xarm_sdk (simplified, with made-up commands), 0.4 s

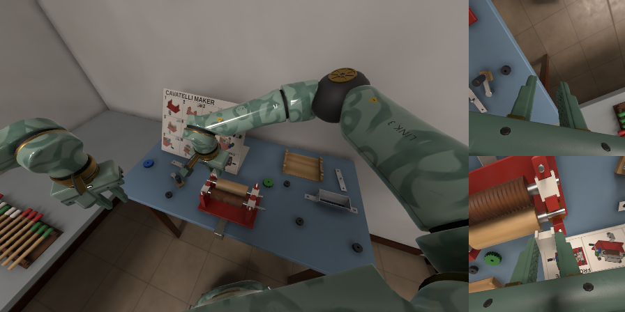R 480 -12 143, 14 -9 -99, 57 82 1, 23. L 393 260 195, 0 -1 -100, -32 95 -1, 28. Base. Camera 145 -15 588, 66 -13 -74, -19 -98 0
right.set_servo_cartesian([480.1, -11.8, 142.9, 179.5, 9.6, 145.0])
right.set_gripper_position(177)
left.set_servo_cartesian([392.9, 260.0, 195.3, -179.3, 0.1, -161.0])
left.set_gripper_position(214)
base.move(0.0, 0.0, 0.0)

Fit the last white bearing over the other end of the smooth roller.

right.set_servo_cartesian([478.7, 10.8, 127.0, 179.2, 9.5, 149.7])
right.set_gripper_position(5)
left.set_servo_cartesian([393.1, 260.1, 195.2, -179.3, 0.1, -161.0])
base.move(0.1, 0.0, 0.0)
